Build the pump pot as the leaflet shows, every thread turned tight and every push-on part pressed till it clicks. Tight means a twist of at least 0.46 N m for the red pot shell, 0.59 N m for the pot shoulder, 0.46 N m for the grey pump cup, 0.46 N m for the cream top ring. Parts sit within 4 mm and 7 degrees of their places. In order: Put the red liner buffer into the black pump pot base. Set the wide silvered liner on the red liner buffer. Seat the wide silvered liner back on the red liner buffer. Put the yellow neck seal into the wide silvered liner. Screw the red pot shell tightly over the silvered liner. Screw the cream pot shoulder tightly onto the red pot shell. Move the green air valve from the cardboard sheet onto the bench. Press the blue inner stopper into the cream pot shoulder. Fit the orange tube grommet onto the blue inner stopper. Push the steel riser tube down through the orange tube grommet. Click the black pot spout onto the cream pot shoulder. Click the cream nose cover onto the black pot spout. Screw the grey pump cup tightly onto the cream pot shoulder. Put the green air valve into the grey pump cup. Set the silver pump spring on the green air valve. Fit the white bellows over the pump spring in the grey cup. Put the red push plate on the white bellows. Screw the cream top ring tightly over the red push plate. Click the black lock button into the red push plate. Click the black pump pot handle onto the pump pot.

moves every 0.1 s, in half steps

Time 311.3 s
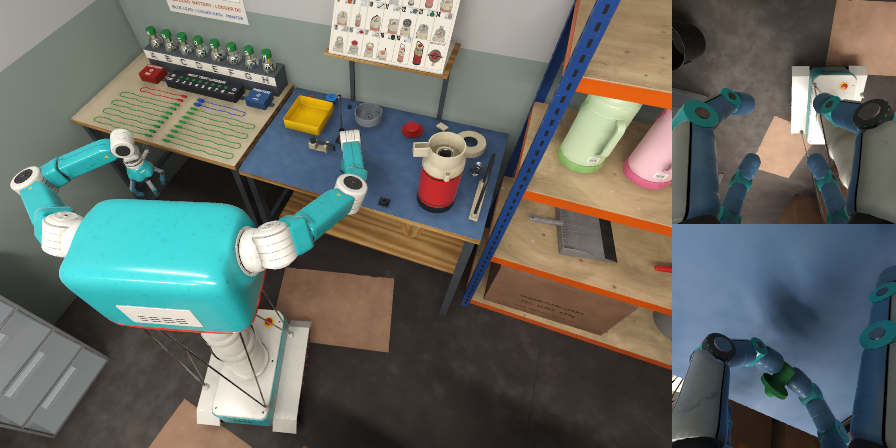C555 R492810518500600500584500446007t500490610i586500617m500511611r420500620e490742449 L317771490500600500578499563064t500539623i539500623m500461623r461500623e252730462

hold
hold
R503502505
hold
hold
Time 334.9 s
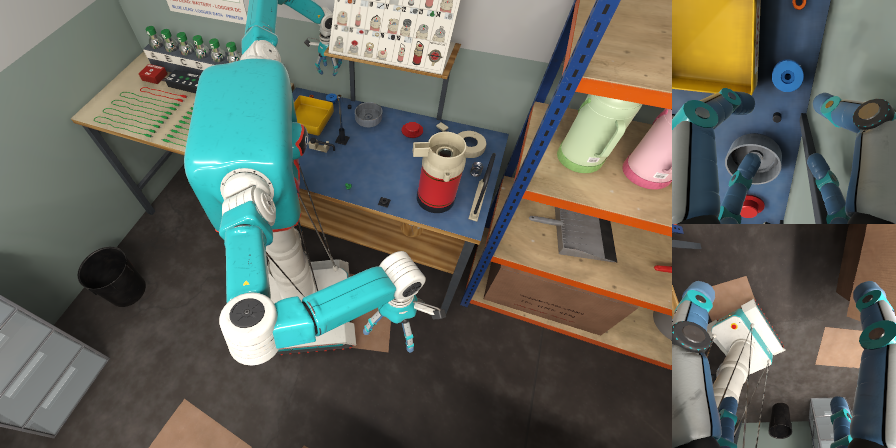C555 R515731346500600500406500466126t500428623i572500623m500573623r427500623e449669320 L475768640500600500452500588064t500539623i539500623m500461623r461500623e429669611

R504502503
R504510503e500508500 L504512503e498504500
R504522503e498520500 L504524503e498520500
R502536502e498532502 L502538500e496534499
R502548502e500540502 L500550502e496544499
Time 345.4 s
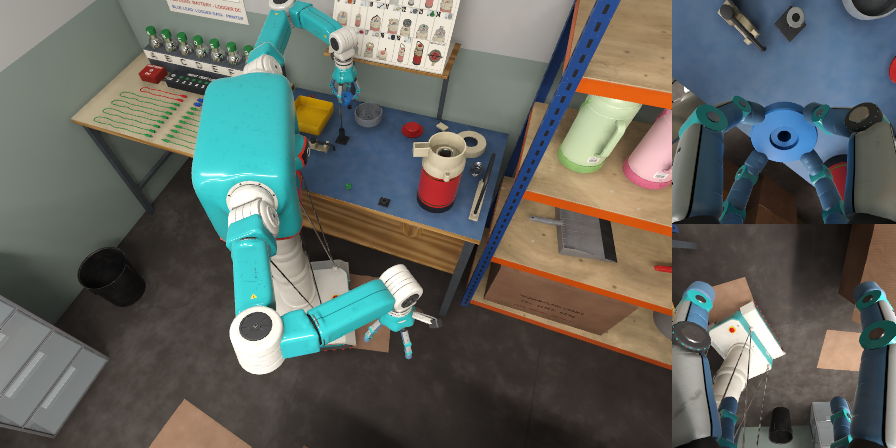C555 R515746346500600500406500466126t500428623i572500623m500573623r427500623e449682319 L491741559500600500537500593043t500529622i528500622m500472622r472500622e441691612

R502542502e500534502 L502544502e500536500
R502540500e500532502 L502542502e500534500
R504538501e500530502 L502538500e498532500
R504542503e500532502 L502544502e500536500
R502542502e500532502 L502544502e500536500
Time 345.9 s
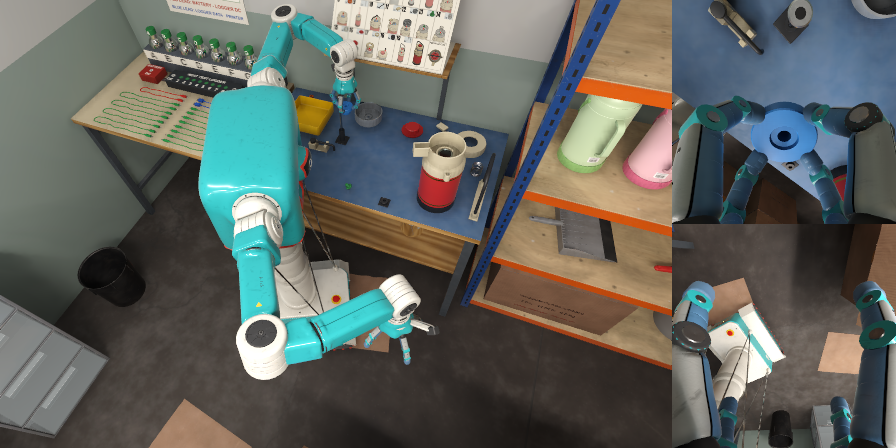C555 R515757346500600500406500467126t500428623i572500623m500573623r427500623e449693319 L491753559500600500537500593043t500529622i528500622m500472622r472500622e441701612

R502538502e498526502 L502540500e500530500
R502528502e497520504 L502530500e498524500
R502514502e497510504 L502516502e498514500
hold
hold
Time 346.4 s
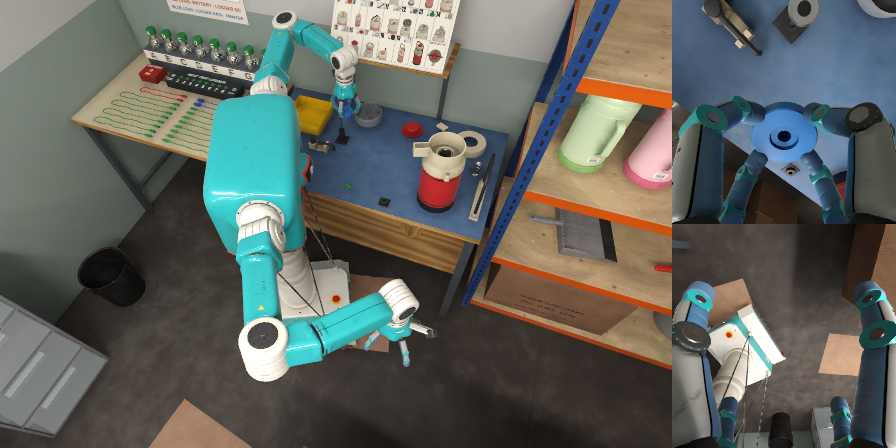C555 R515761346500600500406500467126t500428623i572500623m500573623r427500623e449697320 L491757559500600500537500593043t500529622i528500622m500472622r472500622e441707612

hold
hold
L503478494
L502450488500502500500
L502422480500506500500
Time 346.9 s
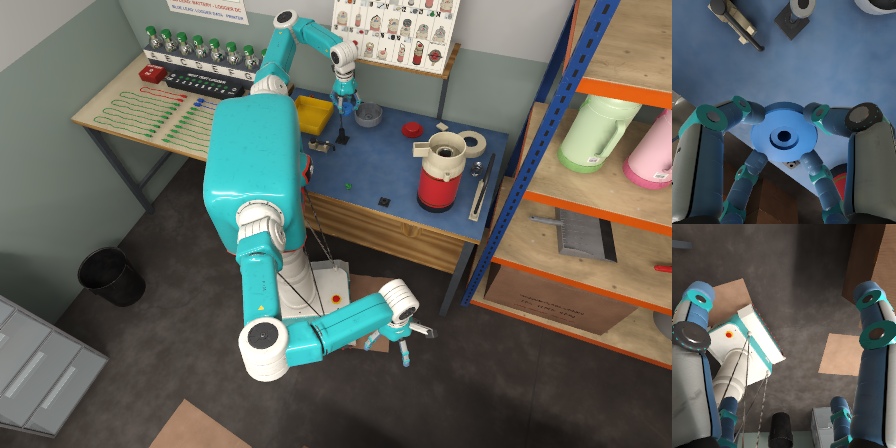C555 R515761346500600500406500467126t500428623i572500623m500573623r427500623e449698320 L491749557500600500538500593043t500529622i528500622m500472622r472500622e443706612

L499404473500508500500
L499392471500508500500
L499390471500510502500
L497390473500512502500e549448474
L495390473500512500500e534426472
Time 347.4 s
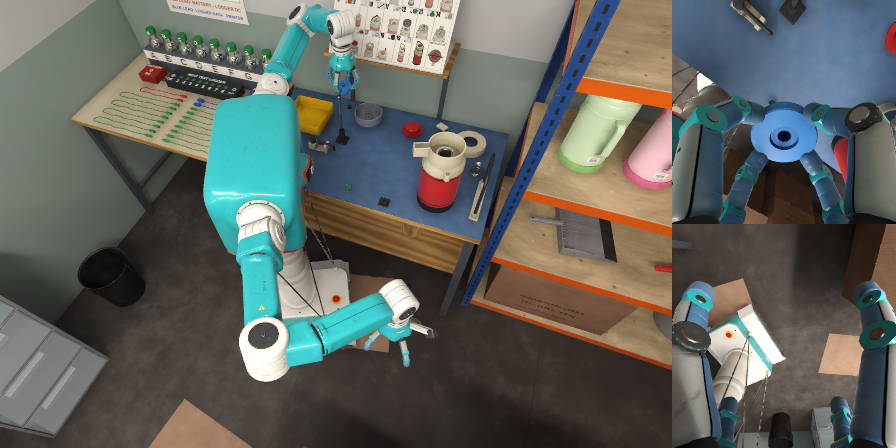C555 R515761347500600500406500467126t500428623i572500623m500573623r427500623e449698320 L489719549500600500546500589043t500529622i528500622m500472622r472500622e457699607

L495398473500512500500e526424470
L501414472498514500500e520430469
L525442466498514500500e533444465
L548468458500512500500e550460460
L576492449500512502500e558464452
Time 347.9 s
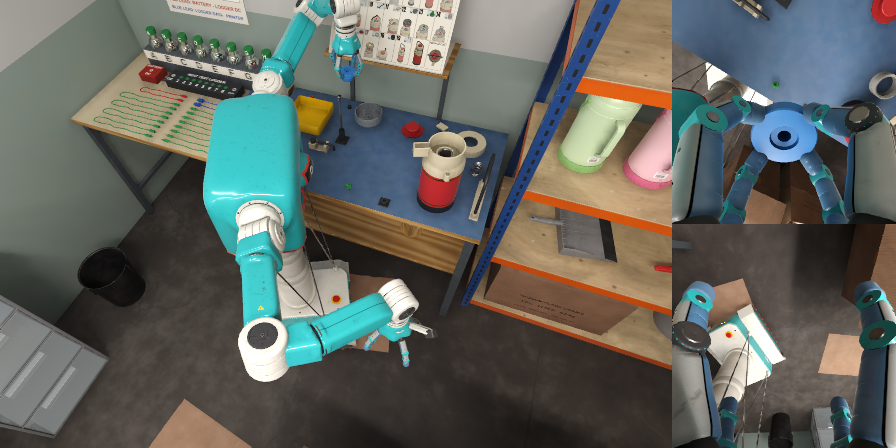C555 R515761346500600500406500467126t500428623i572500623m500573623r427500623e449698320 L495701539500600500557500582043t500529622i528500622m500472622r472500622e466683598

L596508442498510500500e555460445
L602518441498508498500e550458440
L604522444498506498500e550464436
L606526444498506498500e557478431
L608528444500506498500e564494426
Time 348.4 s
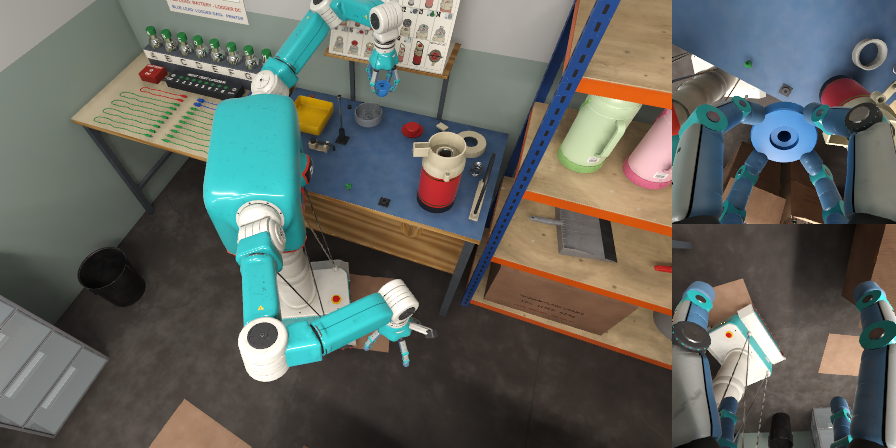C555 R515761346500600500406500467126t500428623i572500623m500573623r427500623e449698320 L522705522499600500563500578043t500529622i528500622m500472622r472500622e481674581

L608532444500506498500e567508421
L608536444498504498500e564516418
L605538446498504498500
L603542446498506498500
L601548445
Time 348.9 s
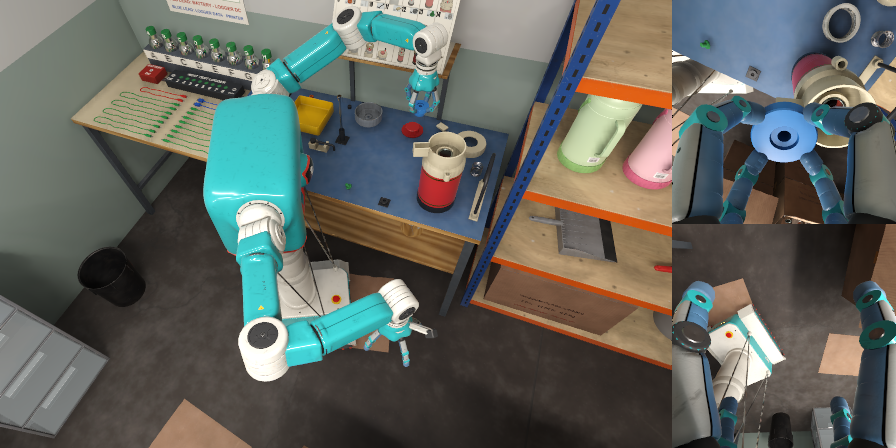C555 R515761346500600500406500467126t500428623i572500623m500573623r427500623e449697320 L550714506500600500566500575043t500529622i528500622m500472622r472500622e498678558

L599554449498504498500
L585558459500506498500
L571562466
L558566472498504500500
L540574481
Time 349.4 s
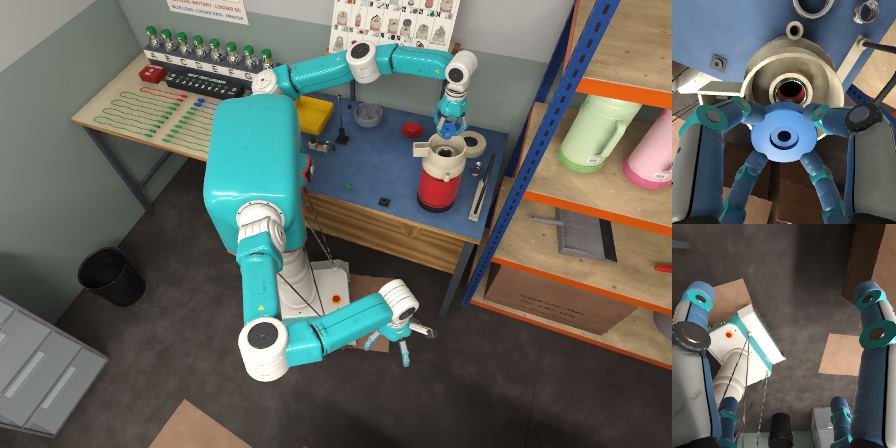C555 R515761346500600500406500467126t500428623i572500623m500573623r427500623e449697320 L569729496499600500569500572043t500529622i528500622m500472622r472500622e506689530

L524576490
L511566498
L504548501
L502524502
hold
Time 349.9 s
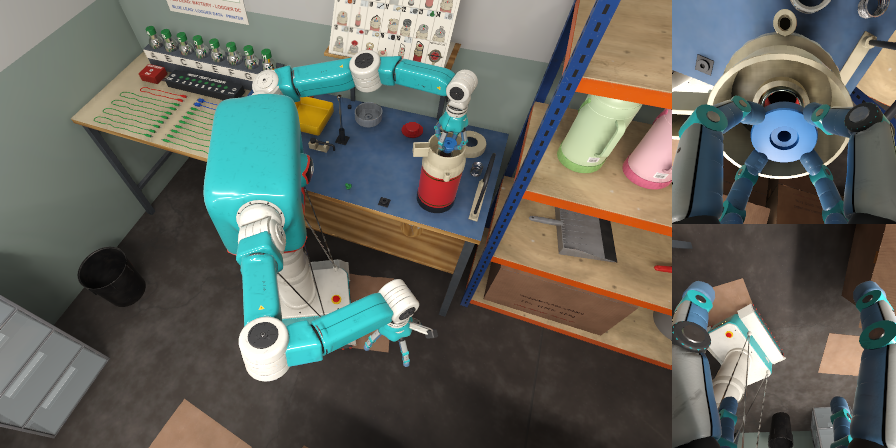C555 R515761346500600500406500467126t500428623i572500623m500573623r427500623e449697320 L571741495500600500569500572043t500529622i528500622m500472622r472500622e508697529

hold
L502504502
hold
L502508502500502500500
L500510502
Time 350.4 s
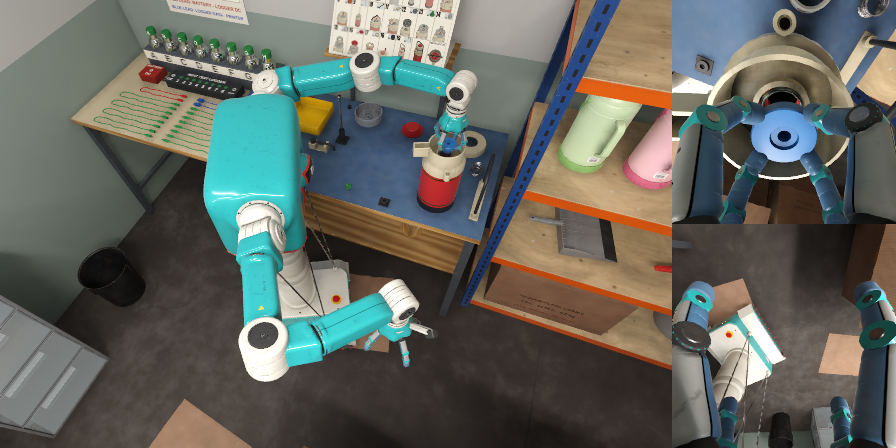C555 R515761346500600500406500467126t500428623i572500623m500573623r427500623e449697320 L571742495500600500570500572043t500529622i528500622m500472622r472500622e508697530

L500512502500500500500
L500512502
L499512504
L499512504
L499512504
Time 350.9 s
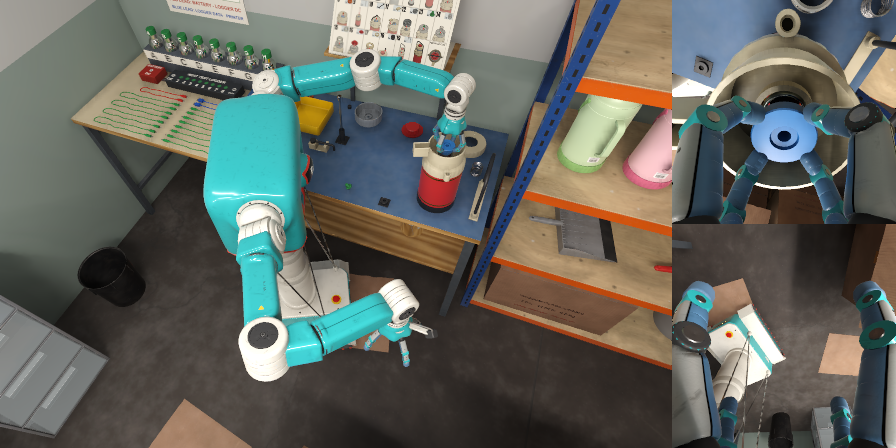C555 R515761346500600500406500467126t500428623i572500623m500573623r427500623e449698320 L570744495500600500570500572043t500529622i528500622m500472622r472500622e508698532

L500512502
L502512500
L502512500
L502512502
L502510502
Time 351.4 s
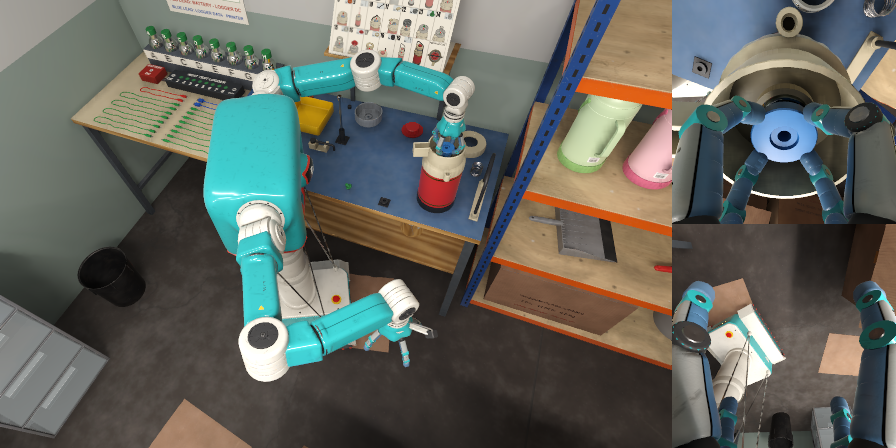C555 R515761346500600500406500467126t500428623i572500623m500573623r427500623e449698320 L570746495500600500570500572043t500529622i528500622m500472622r472500622e508699533

L502510502
L502512502
L502512502
L502510502
L502512502
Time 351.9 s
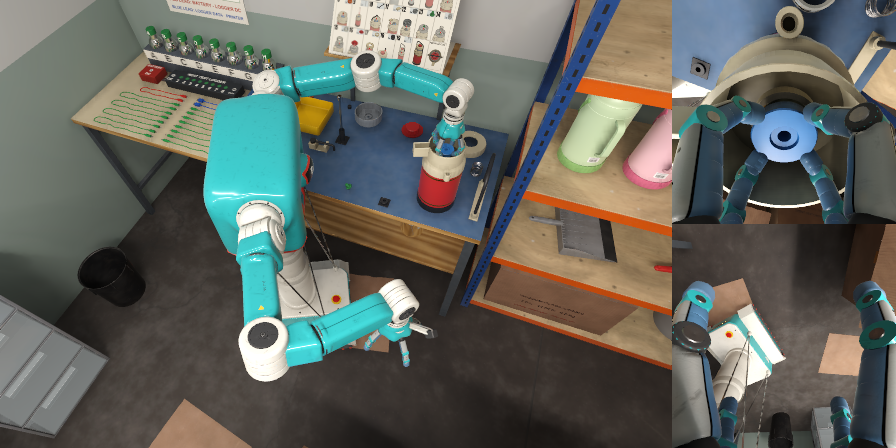C555 R515761346500600500406500467126t500428623i572500623m500573623r427500623e449697320 L570748495500600500570500572043t500529622i528500622m500472622r472500622e508700533

L502514502
L502512502
L502510502
L502512502
L502512502
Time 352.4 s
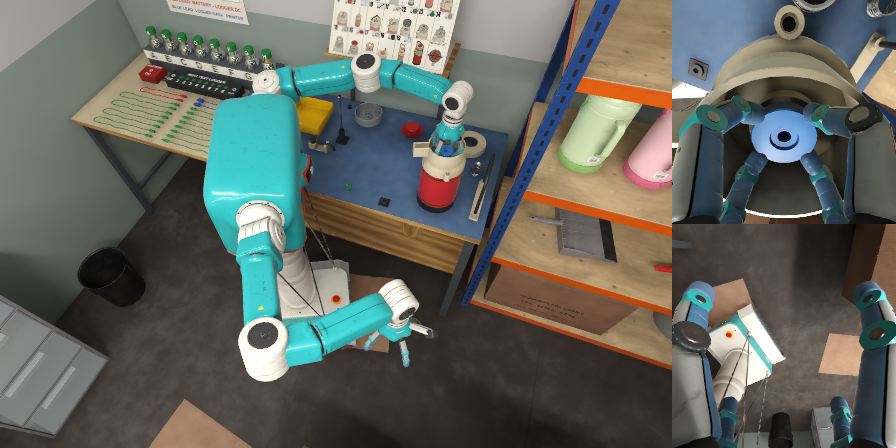C555 R515761346500600500406500467126t500428623i572500623m500573623r427500623e449697320 L570750495500600500570500572043t500529622i528500622m500472622r472500622e509701534

L502514502
L502518500
L502520502
L502524502
L502526502
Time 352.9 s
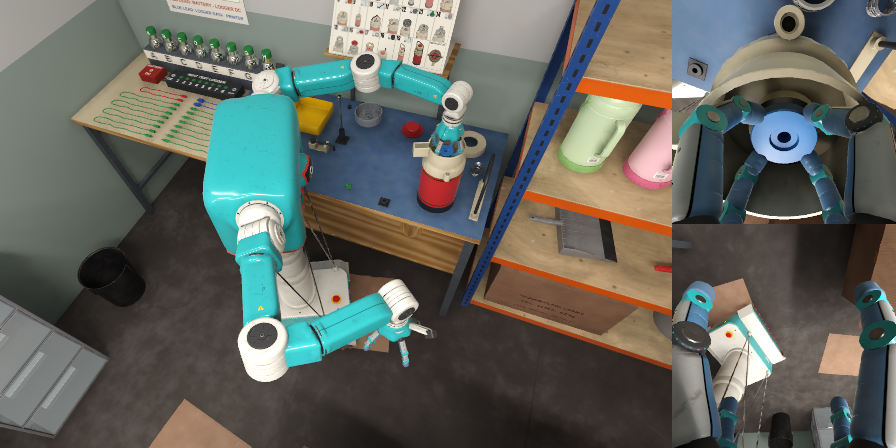C555 R515761346500600500406500467126t500428623i572500623m500573623r427500623e449698320 L570750495501600500570500572043t500529622i528500622m500472622r472500622e509701534

L502528502
L502532502
L502534500
L504504503
hold
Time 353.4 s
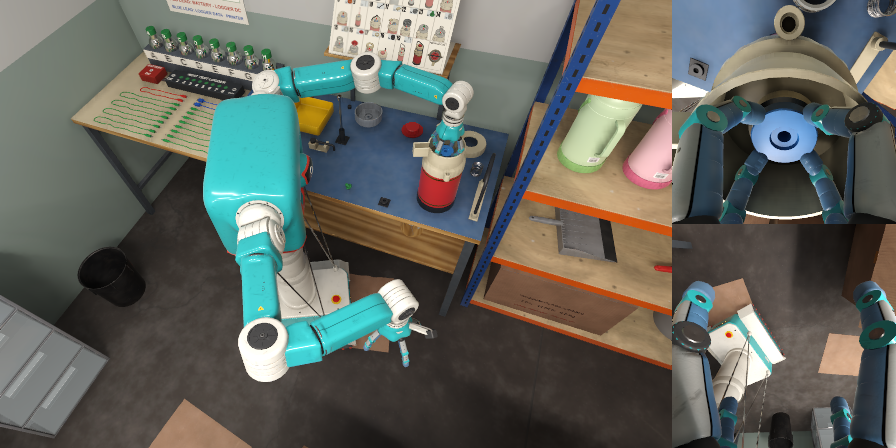C555 R515761346500600500406500467126t500428623i572500623m500573623r427500623e449698320 L570750495500600500570500572043t500529622i528500622m500472622r472500622e509701533

hold
hold
L502506502
hold
Lt500480491i471500486m500529486r529500486
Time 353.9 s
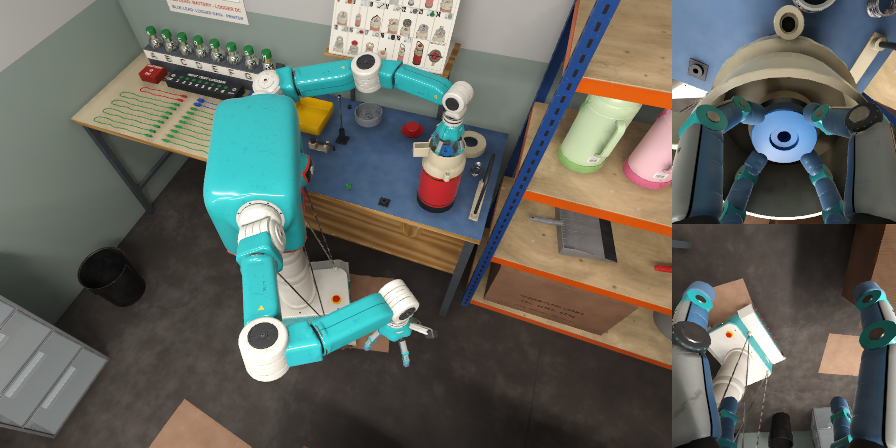C555 R515761346500600500406500467126t500428623i572500623m500573623r427500623e449698320 L570750495500600500570500572043t500529622i528500622m500472622r472500622e509701533

L500504502t500494498i491500497m500509497r509500497
L500502500t500501500i501500500m500499500r499500500
L502500502t500502500i502500500m500498500r498500500
L502496500t500502500i502500500m500498500
L502490500r499500500
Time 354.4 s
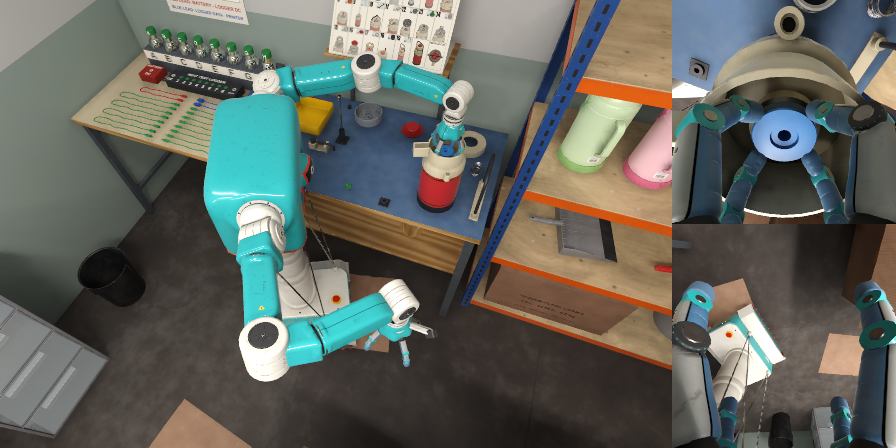C555 R515761346500600500406500467126t500428623i572500623m500573623r427500623e449698320 L570749495500600500570500572049t500532622i531500622m500469622r469500622e509701533

L502484500
L502482502
L502488502t500501500i502500500m500498500r498500500
L502494502t500502501i503500501m500497501r497500501
hold
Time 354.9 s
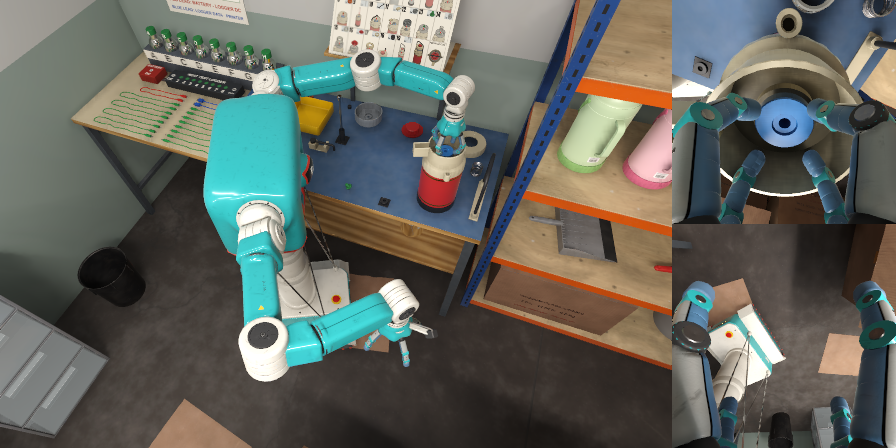C555 R515761346500600500406500467126t500428623i572500623m500573623r427500623e449697320 L570745495500600500570500572053t500534623i533500623m500467623r467500623e508699532

hold
Lm500499500r499500500
Li501500500r499500500
L502500502
L502480502
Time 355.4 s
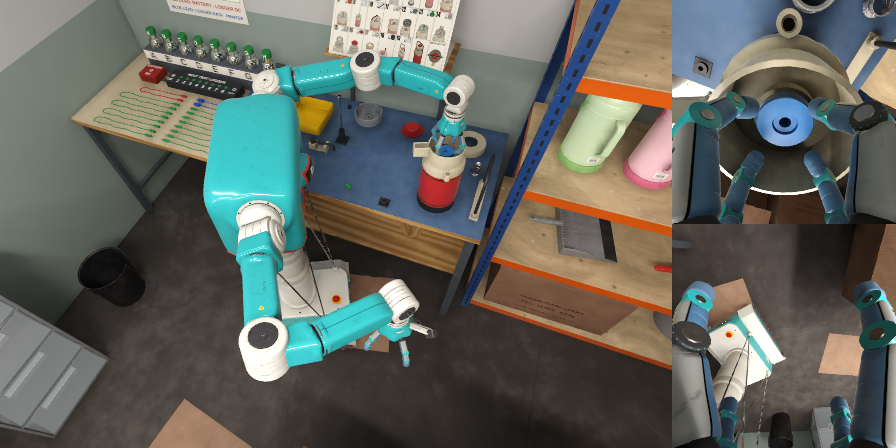C555 R515761346500600500406500467126t500428623i572500623m500573623r427500623e449697320 L570745495500600500570500572055t500534623i534500623m500466623r466500623e508698532

L498460502500502500500t500495500i495500500m500505500r505500500
L480458496500508500500t500488500i488500500m500512500r512500500
L459466491500514500500i488500500r512500500
L433472486500518500500t500495499i493500498m500507498r507500498
L410480480500522502500t500485494i479500491m500521491r521500491
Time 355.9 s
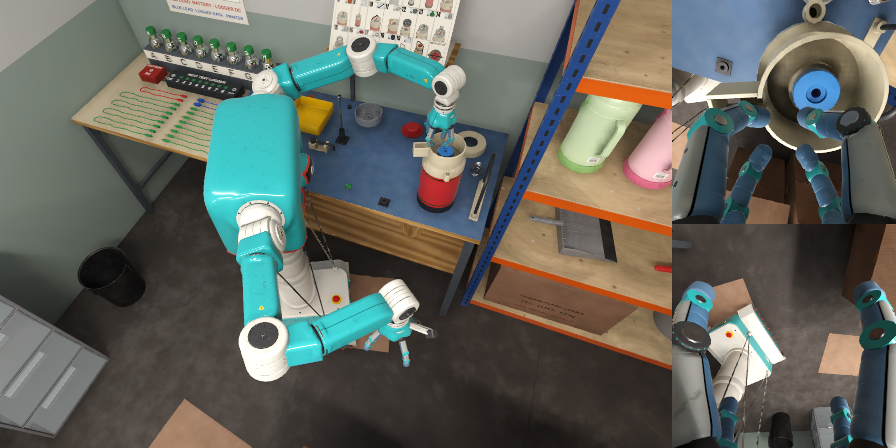C555 R515761346500600500406500467126t500428623i572500623m500573623r427500623e449698320 L559734492501600501577499563032t500523623i523500622m500477622r477500622e506691540

L397492475500528502500t500496498i494500498m500506498r506500498
L393502472500532502500t500489496i485500494m500515494r516500494
L394518470500540502500t500505503i507500504m500493504r493500504
L398530469500546502500t500506503i508500504m500492504r491500504
L407536473499550504500
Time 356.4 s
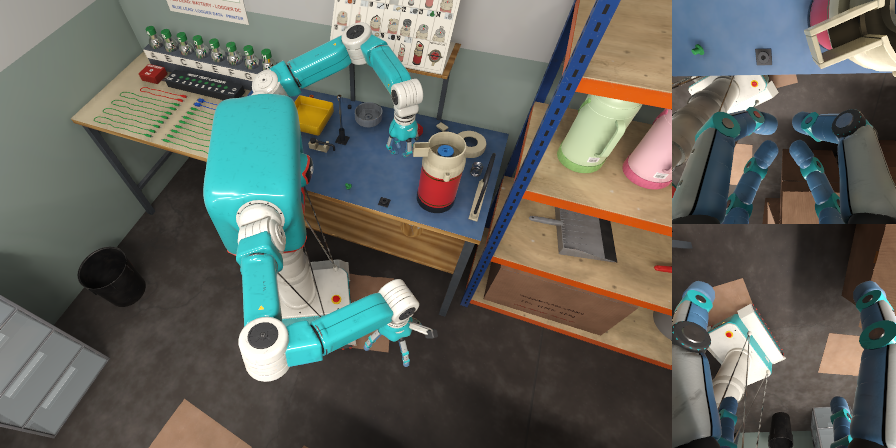C555 R515761346500600500406500467126t500428623i572500623m500573623r427500623e449698320 L530737484501600501595499532024t500520622i518500622m500482622r482500622e504688551

L419534477497550504500
L438530481498538502500
L457522488500522502500
L479512494500510502500
hold
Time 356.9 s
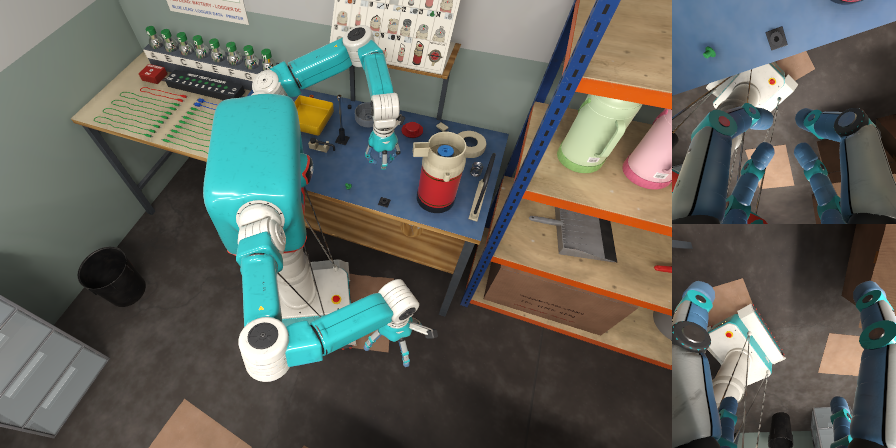C555 R515761346500600500406500467126t500428623i572500623m500573623r427500623e449698320 L517742480500600500600500507029t500522623i521500623m500479623r478500623e504690552

hold
hold
hold
hold
L502502502
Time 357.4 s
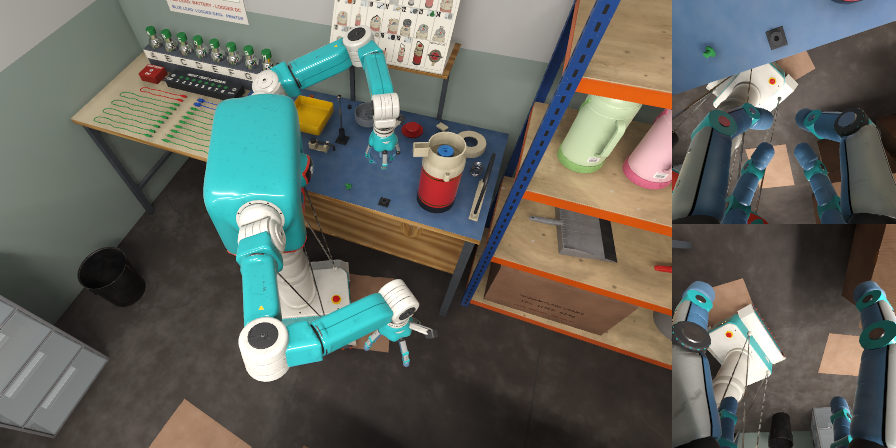C555 R515761346500600500406500467126t500428623i572500623m500573623r427500623e449698320 L517742480500600500600500507029t500522623i521500623m500479623r478500623e504690552

hold
hold
L502500500
R502492502e498490500 L502492500e498490498
R502478502e498478500 L502480502e498478500
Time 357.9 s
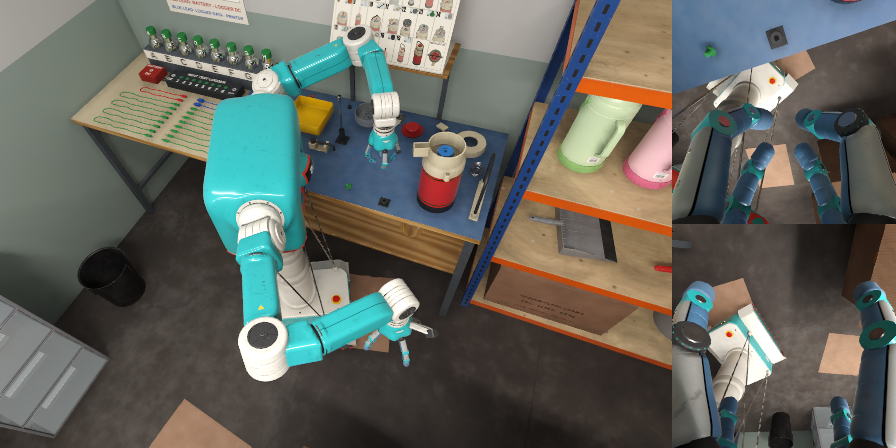C555 R515759346500600500406500467126t500428623i572500623m500573623r427500623e449697320 L517740480500600500600500507029t500522623i521500623m500479623r478500623e504690552

R502464502e498466500 L502466502e498468500
R502454502e498460500 L502456502e498460500
R502452500e498458500 L502454502e498456500
R502456500e498458500 L502456502e498456500
R504462503e500462500 L504462503e498458500
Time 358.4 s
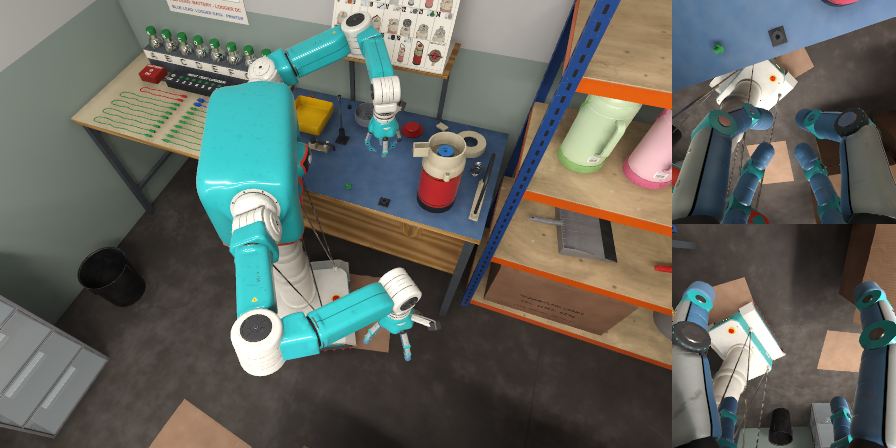C555 R515747346500600500406500467126t500428623i572500623m500573623r427500623e448687320 L517727480500600500600500507029t500522623i521500623m500479623r478500623e504679552

R504466503e500466500 L504468503e498462500
R502466502e498466500 L502468502e500466500
R502464502e498462500 L502464502e500464498
R502462502e500462500 L502464502e500460498
R502462502e500460500 L502464500e500458498
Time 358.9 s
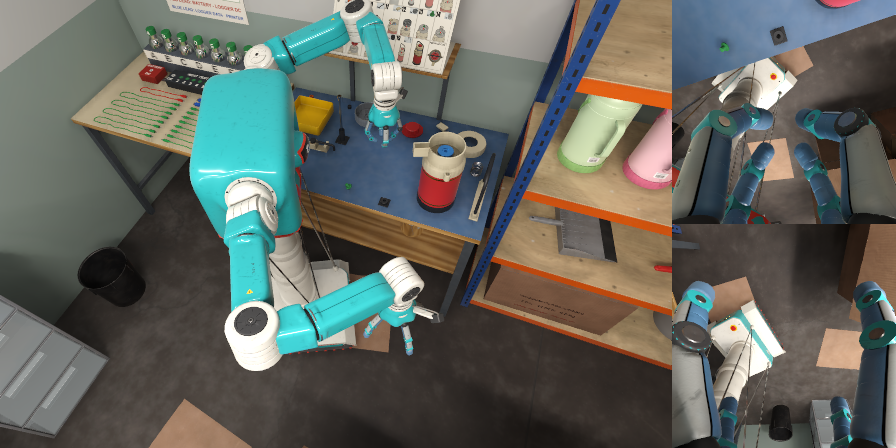C555 R515736346500600500406500466126t500428623i572500623m500573623r427500623e448678319 L517717480500600500600500507029t500522623i521500623m500479623r478500623e503669552

R502464502e500460500 L502464500e500460498
R504472503e500464500 L504472503e500466500
R502486502e500476500 L504488503e502480500
hold
hold
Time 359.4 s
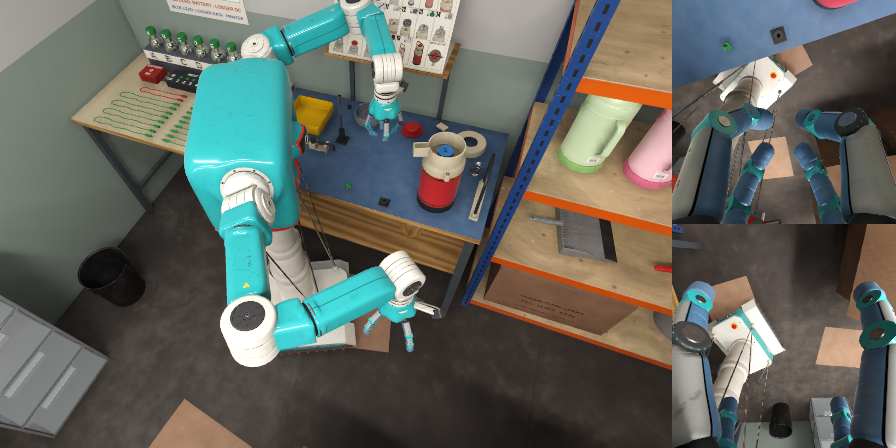C555 R515731346500600500406500467126t500428623i572500623m500573623r427500623e448671319 L517712480500600500600500507029t500522623i521500623m500479623r478500623e504663552

L502502502
hold
R504500503
L498508520500498500500
L492516545500494500500
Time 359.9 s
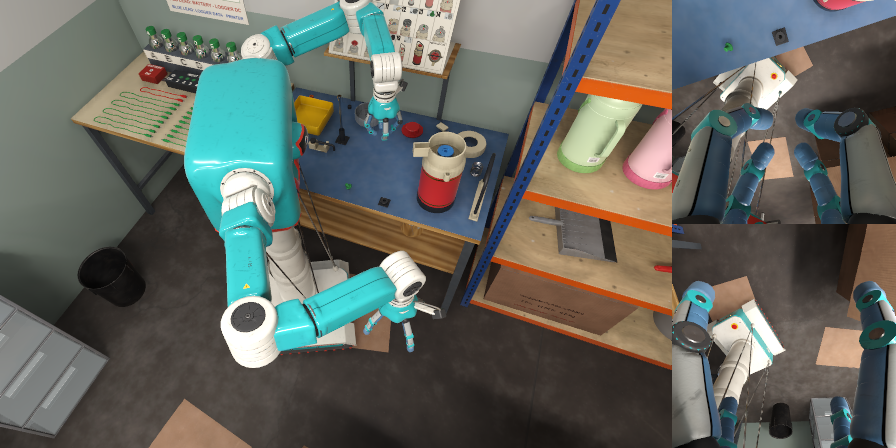C555 R515731346500600500406500466126t500428623i572500623m500573623r427500623e449671319 L517713482500600500600500508029t500522623i521500623m500479623r478500623e503663553

L482526576500488502500
L475532601497482506500
L471538613497476508500
L469540616496474509500
L462542617496472513500
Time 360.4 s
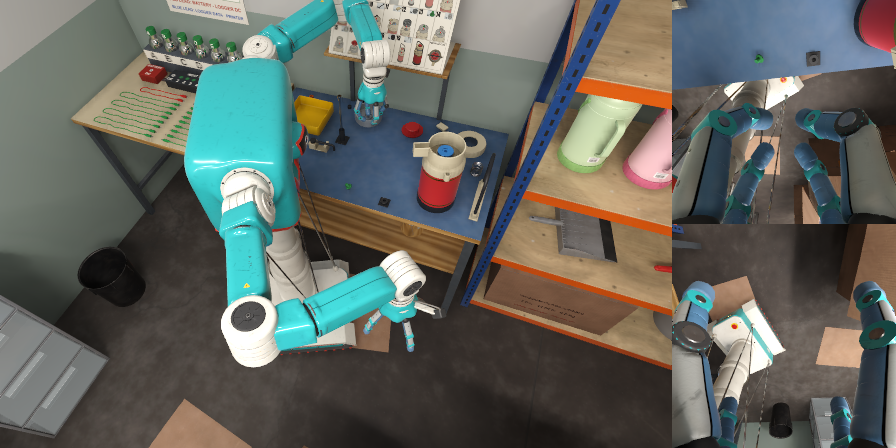C555 R515731347500600500406500466126t500428623i572500623m500573623r427500623e449671319 L509722510495600497596506528029t500522623i521500623m500479623r478500623e493668579

L459542614495468517500
L453542611494466519500
L448544608494466519500
L439546601492466521500
L428546593491464525500
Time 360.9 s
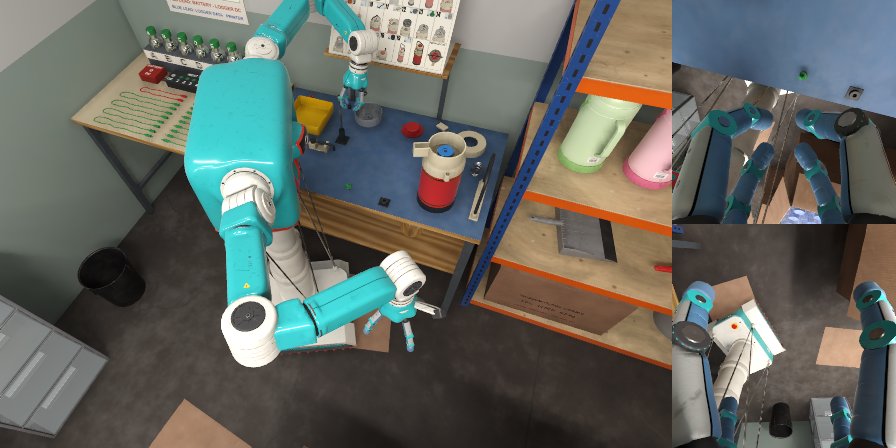C555 R515731347500600500406500467126t500428623i572500623m500573623r427500623e449671319 L494733539479597486579525556029t500522623i521500623m500479623r478500623e465672603

L417546585491464525500
L409548573489464525500
L403548564489466525500
L398546557489468525500
L397544552492468523500
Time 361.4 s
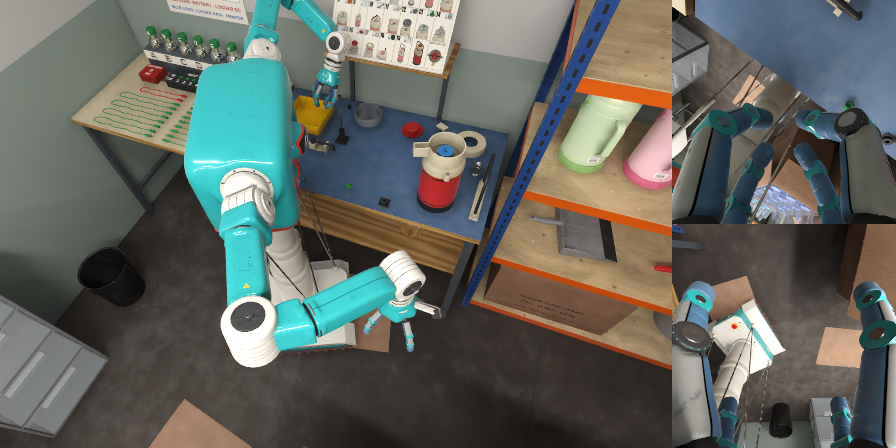C555 R515731347500600500406500466126t500428623i572500623m500573623r427500623e449671319 L467746557465588467549547573029t500522623i521500623m500479623r478500623e435667611

L395544552494468521500
L400544559498468520500
L406544570501468518500
L419544585508468514500e450470483
L435540600514468511500
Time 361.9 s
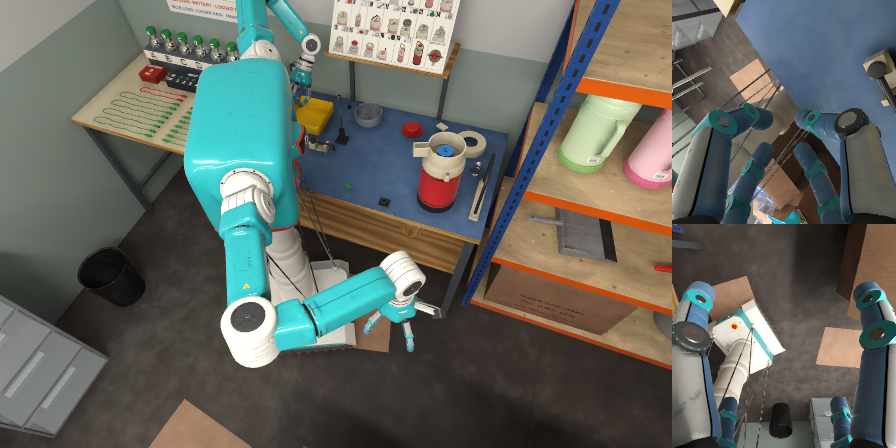C555 R515731346500600500406500466126t500428623i572500623m500573623r427500623e449671319 L441757576464583457517551584029t500522623i521500623m500479623r478500623e417657607

L457536612519468506500
L476530622524468500500
L495526625529470497500
L510524626529472495500
L518522625530474493500
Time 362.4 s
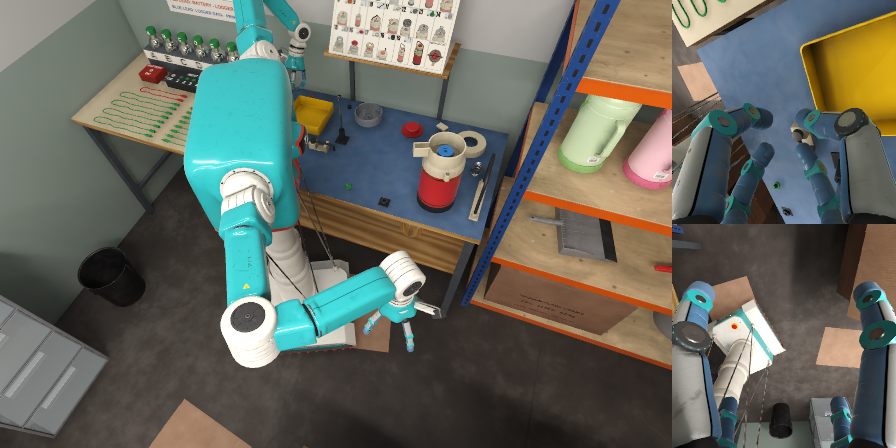C555 R515731346500600500406500466126t500428623i572500623m500573623r427500623e449671319 L438764609477592469491530595029t500522623i521500623m500479623r478500623e415655606

L524520624530474491500
L528520623531472487500
L531522621531472487500
L533524618529472487500
L537526610527472487500
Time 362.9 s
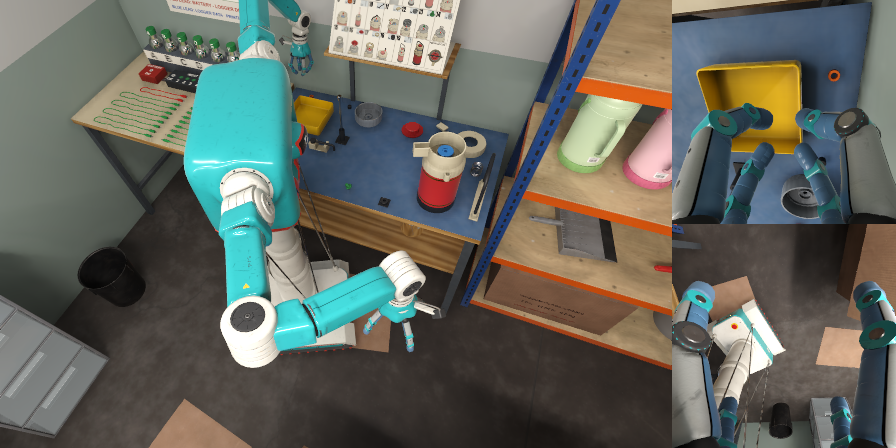C555 R515731346500600500406500466126t500428623i572500623m500573623r427500623e449671319 L446769642493599491468506594029t500522623i521500623m500479623r478500623e420661609

L533530589521474487500
L521532563516478491500
L512524535509486496500
L506512513504494499500
L503506505502498498500
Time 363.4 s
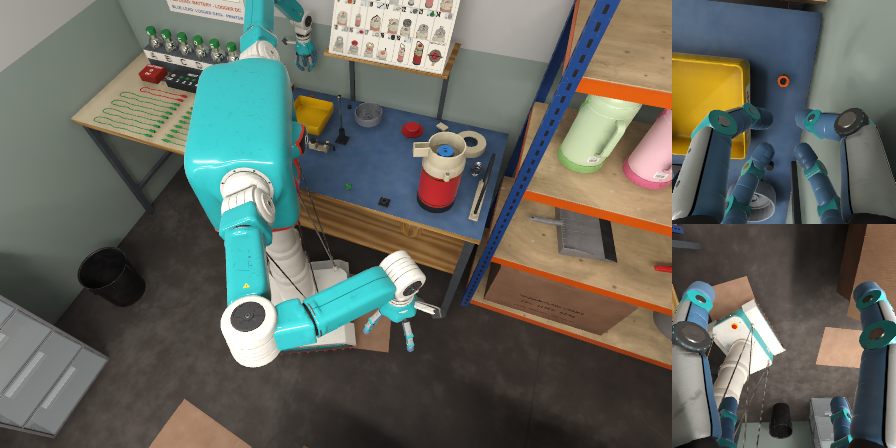C555 R515731347500600500406500467126t500428623i572500623m500573623r427500623e449671319 L450774653500600500455500589029t500522623i521500623m500479623r478500623e425668611

hold
hold
L502502498
L506496487
L510488477
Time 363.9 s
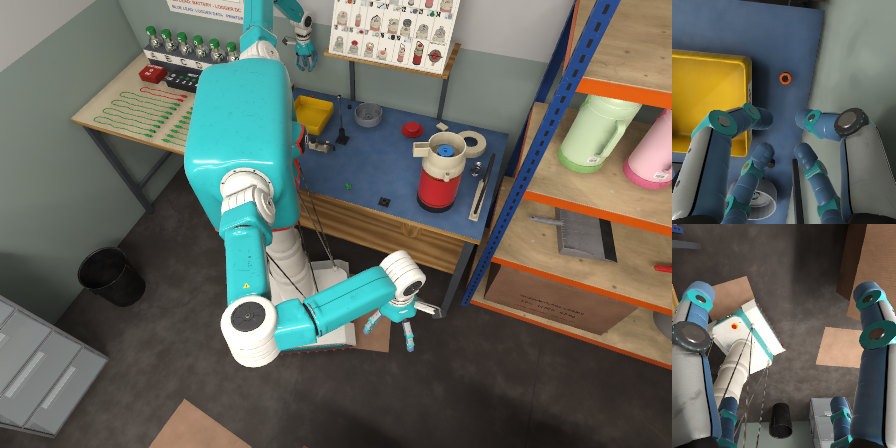C555 R515731347500600500406500466126t500428623i572500623m500573623r427500623e449671319 L451773651500600501455500589029t500522623i521500623m500479623r478500623e424667611

L511486475
L510488479
L508496489
L505502497
hold
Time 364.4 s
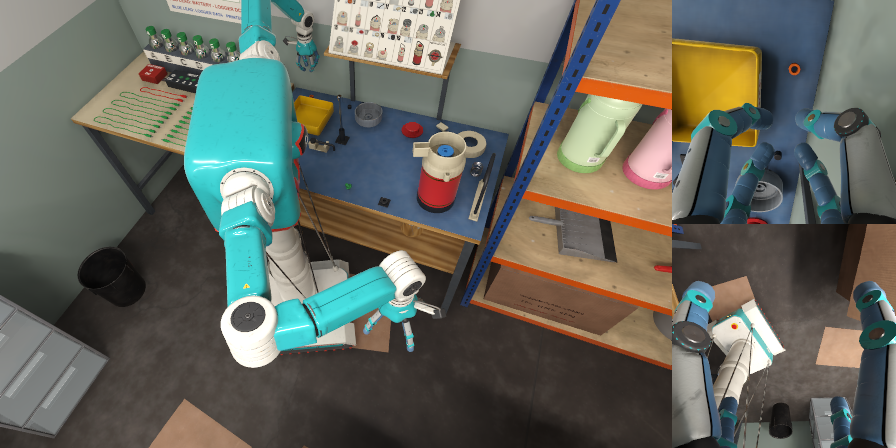C555 R515731347500600500406500466126t500428623i572500623m500573623r427500623e449671319 L453770647500600501455500589029t500522623i521500623m500479623r478500623e422663610

hold
hold
hold
hold
L500506502
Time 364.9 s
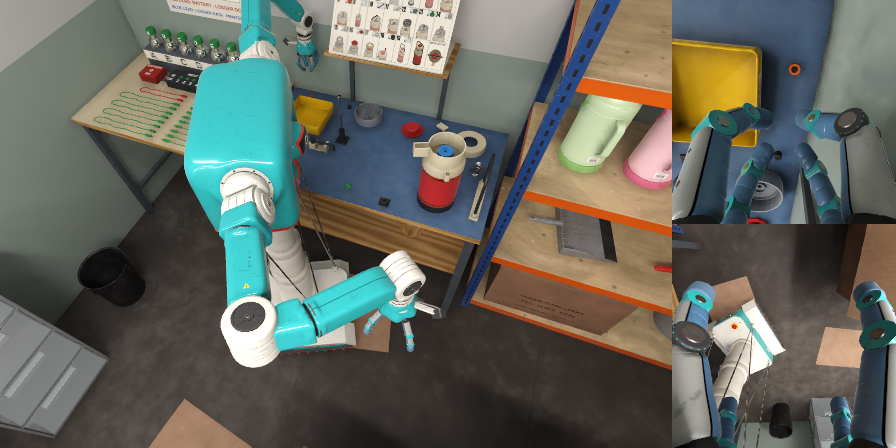C555 R515731347500600500406500466126t500428623i572500623m500573623r427500623e449671319 L452770647500600501455500589029t500522623i521500623m500479623r478500623e422663610

hold
hold
hold
R502506502 L502506502
R502516502e498508502 L502516502e498512500
